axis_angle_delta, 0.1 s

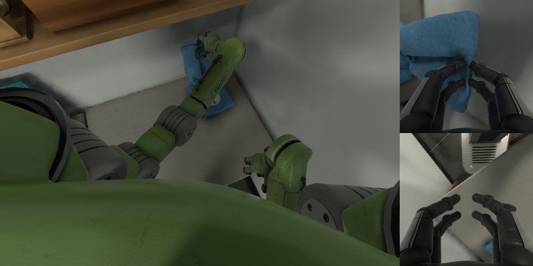R 215 -181 965, -1 0 -100, 0 100 0, 19, tips 18 -18 146, 18 18 147, -18 18 146, -18 -18 146. L 701 122 1059, 66 54 -53, 41 34 85, 0, tips 19 9 147, 18 -7 146, -18 -7 146, -18 9 146. Base. Camera 86 10 1599, 34 7 -94, 20 -98 0

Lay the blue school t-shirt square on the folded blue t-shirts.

right position: 0.0 0.0 0.0; gripper: 1.9; thumb: 0.0 0.0 0.0; index: 0.0 0.0 0.0; middle: 0.0 0.0 0.0; ring: 0.0 0.1 0.0
left position: -0.5 -0.5 -0.7; rotation: 0.74 -0.44 -0.51 0.1; gripper: 0.0; thumb: -0.1 -2.7 -1.6; index: 0.0 3.5 -2.4; middle: 0.0 3.5 -2.4; ring: 0.0 -3.6 -2.4
base: 0.0 0.0 0.0
